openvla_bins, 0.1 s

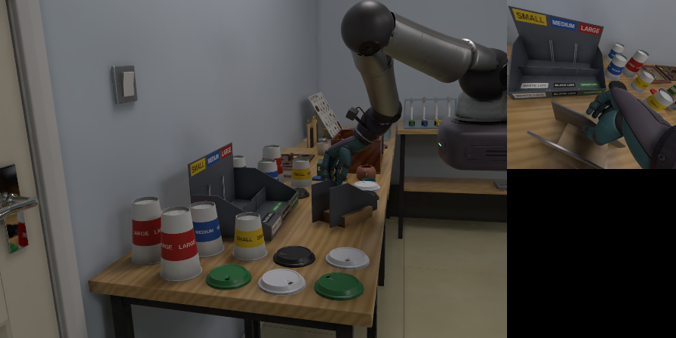R 217 35 1250, -20 98 -4, -66 -10 75, 22, tips 15 29 124, 21 65 126, 4 65 125, -12 66 122, -28 68 109. Base. Camera 427, -5 -97 -22

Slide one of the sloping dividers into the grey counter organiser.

128 130 128 128 128 128 57 128 128 128 128 128 128 128 128 128 128 128 128 128 128 128 128 128 128
